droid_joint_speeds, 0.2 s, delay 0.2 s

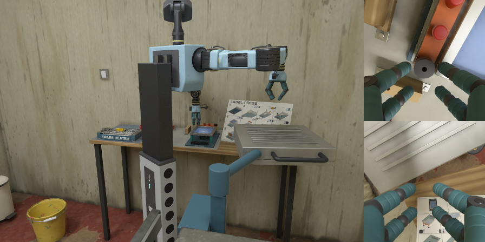R joints 88 88 -83 118 -88 94 99, 387 -386 1216, 0 0 -100, -35 94 0, 21, tips 19 -18 131, 19 18 131, -19 18 131, -19 -18 131. L joints 79 54 -121 100 -106 53 -69, 408 272 948, 0 0 -100, -53 -85 0, 33, tips 19 25 131, 19 -24 131, -19 -23 131, -19 23 131. Torso joints 921. Base. Camera -789 -1119 1426, 59 77 -25, 79 -61 -2

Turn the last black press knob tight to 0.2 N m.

[0.00, 0.00, 0.00, 0.00, 0.00, 0.00, 0.00, 0.82, 0.000, 0.000, 0.000, 0.000, 0.000, 0.000, 0.000, 0.000, 0.000, 0.000, 0.000, 0.000, -0.10, -0.07, 0.15, -0.02, -0.05, 0.09, 2.15, 0.70, 0.000, 0.000, 0.000, 0.000, 0.000, 0.000, 0.000, 0.000, 0.000, 0.000, 0.000, 0.000, -0.001, 0.000, 0.000, 0.00]
